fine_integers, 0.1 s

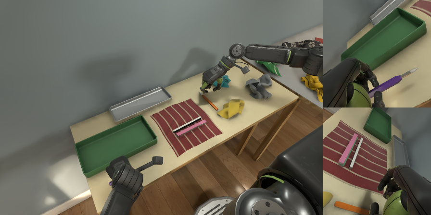R 544 -150 865, -1 1 -100, 22 98 1, 14, tips 18 26 106, 18 67 108, 6 44 74, -10 40 66, -21 39 59. L 374 366 833, -1 0 -100, -100 -3 1, 1, tips 18 -34 107, 19 -57 108, 6 -44 65, -10 -42 57, -22 -41 52. Base. Camera 53 390 1515, 59 -32 -74, -50 -87 -2
54403,-14998,86540,-3427,-31102,-106,1438,1763,2603,10615,1758,6701,10803,645,4382,7423,-956,3993,6559,-2118,3861,5926,37410,36579,83336,22486,-21855,-87,137,1751,-3404,10676,1902,-5654,10793,638,-4429,6458,-1028,-4209,5714,-2175,-4118,5208,0,0,0

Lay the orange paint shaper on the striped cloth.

55032,-15958,85854,-1866,-31224,-168,1408,1758,2599,10614,1758,6706,10799,643,4394,7385,-963,3933,6540,-2054,3879,5867,37401,36606,83324,22494,-21861,-82,0,1800,-3793,10454,1983,-5161,10495,638,-4438,6460,-1038,-4231,5683,-2117,-4035,5274,-5,7,1
